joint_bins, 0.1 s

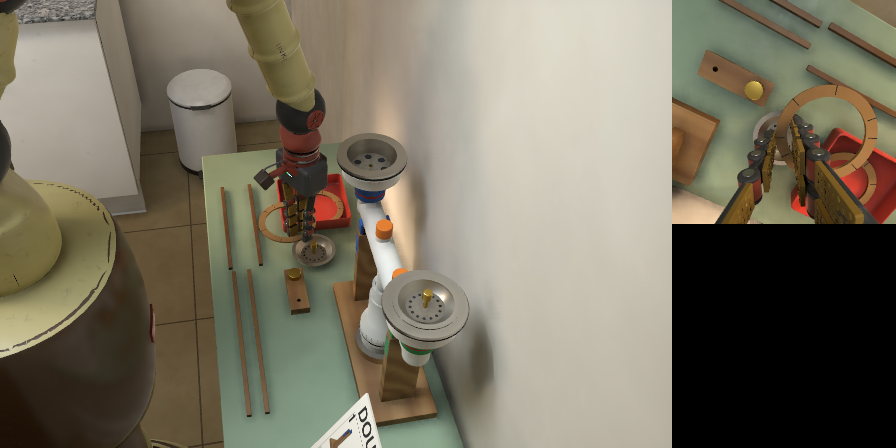R joints -26 26 45 90 -2 19 -1, 478 219 85, -1 -2 -100, -50 87 -1, 17. Torso joints 419. Camera 351 -675 1011, 15 69 -71, 98 -19 2

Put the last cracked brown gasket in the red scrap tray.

124 134 124 120 128 135 124 0 128
